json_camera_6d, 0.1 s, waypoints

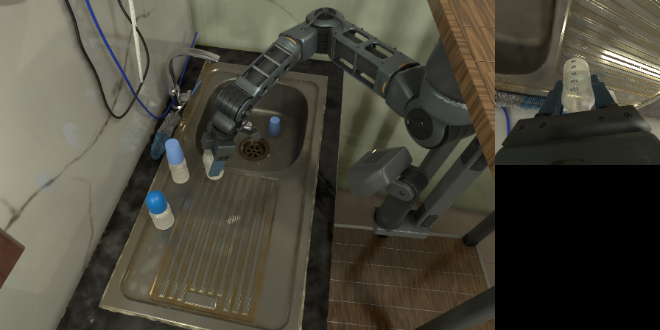R -101 -3 972, -31 64 71, 33 77 -55, 51. Camera 868, 0 -59 -81
{"arm": {"position": [-0.101, -0.003, 0.972], "rotation": [0.893, -0.063, 0.446, 0.328, 0.768, -0.549], "gripper": 0.051}}

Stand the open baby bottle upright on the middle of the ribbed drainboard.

{"arm": {"position": [-0.093, 0.023, 0.956], "rotation": [0.856, -0.128, 0.500, 0.421, 0.734, -0.533], "gripper": 0.046}}
